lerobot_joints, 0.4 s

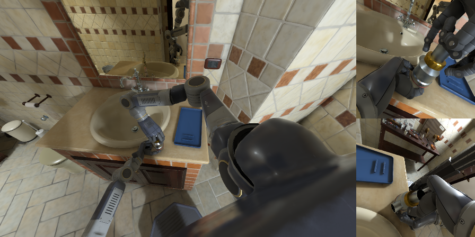R joints 17 84 -103 60 109 -108 -152, 455 -149 124, 0 0 -100, -96 -27 0, 55, tips 15 11 124, 24 82 125, 6 82 126, -10 40 66, -21 39 59. L joints 27 17 -72 76 58 -21 26, 458 -137 28, -11 -86 -50, -99 13 0, 32, tips 15 -14 124, 15 -79 125, 6 -45 63, -10 -42 56, -22 -41 51. Torso joints 709. Base. Head -35 48. Camera 100 -45 671, 55 -38 -75, -57 -82 0
{"right_j1.pos": 17.4, "right_j2.pos": 84.4, "right_j3.pos": -103.3, "right_j4.pos": 60.3, "right_j5.pos": 109.2, "right_j6.pos": -108.5, "right_j7.pos": -151.6, "right_grip.pos": 58, "right_thumb_x.pos": 14.7, "right_thumb_y.pos": 11.3, "right_thumb_z.pos": 124.4, "right_index_x.pos": 24.0, "right_index_y.pos": 81.8, "right_index_z.pos": 125.4, "right_middle_x.pos": 6.1, "right_middle_y.pos": 81.8, "right_middle_z.pos": 125.7, "right_ring_x.pos": -9.6, "right_ring_y.pos": 40.1, "right_ring_z.pos": 65.7, "right_little_x.pos": -21.3, "right_little_y.pos": 39.4, "right_little_z.pos": 59.4, "left_j1.pos": 27.3, "left_j2.pos": 17.4, "left_j3.pos": -72.2, "left_j4.pos": 76.0, "left_j5.pos": 57.6, "left_j6.pos": -20.8, "left_j7.pos": 25.8, "left_grip.pos": 34, "left_thumb_x.pos": 15.3, "left_thumb_y.pos": -14.4, "left_thumb_z.pos": 124.4, "left_index_x.pos": 15.2, "left_index_y.pos": -78.7, "left_index_z.pos": 125.4, "left_middle_x.pos": 6.5, "left_middle_y.pos": -45.1, "left_middle_z.pos": 63.0, "left_ring_x.pos": -10.1, "left_ring_y.pos": -42.4, "left_ring_z.pos": 56.1, "left_little_x.pos": -21.6, "left_little_y.pos": -41.4, "left_little_z.pos": 51.0, "t1.pos": 709.3, "forward.pos": 0.0, "left.pos": 0.0, "turn_left.pos": 0.0, "pan.pos": -34.6, "tilt.pos": 48.1}

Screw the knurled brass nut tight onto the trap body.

{"right_j1.pos": 16.2, "right_j2.pos": 85.1, "right_j3.pos": -104.2, "right_j4.pos": 61.4, "right_j5.pos": 106.6, "right_j6.pos": -109.1, "right_j7.pos": -156.5, "right_grip.pos": 58, "right_thumb_x.pos": 14.8, "right_thumb_y.pos": 11.1, "right_thumb_z.pos": 124.4, "right_index_x.pos": 24.0, "right_index_y.pos": 81.6, "right_index_z.pos": 125.5, "right_middle_x.pos": 6.1, "right_middle_y.pos": 82.4, "right_middle_z.pos": 125.8, "right_ring_x.pos": -9.7, "right_ring_y.pos": 40.1, "right_ring_z.pos": 65.6, "right_little_x.pos": -21.1, "right_little_y.pos": 39.2, "right_little_z.pos": 59.2, "left_j1.pos": 27.4, "left_j2.pos": 17.5, "left_j3.pos": -72.2, "left_j4.pos": 76.0, "left_j5.pos": 57.5, "left_j6.pos": -20.9, "left_j7.pos": 26.0, "left_grip.pos": 18, "left_thumb_x.pos": 18.9, "left_thumb_y.pos": -47.6, "left_thumb_z.pos": 116.3, "left_index_x.pos": 18.6, "left_index_y.pos": -47.5, "left_index_z.pos": 117.4, "left_middle_x.pos": 6.5, "left_middle_y.pos": -45.1, "left_middle_z.pos": 63.0, "left_ring_x.pos": -10.2, "left_ring_y.pos": -42.6, "left_ring_z.pos": 55.8, "left_little_x.pos": -21.2, "left_little_y.pos": -41.4, "left_little_z.pos": 51.0, "t1.pos": 709.1, "forward.pos": 0.0, "left.pos": 0.0, "turn_left.pos": 0.0, "pan.pos": -34.6, "tilt.pos": 48.1}
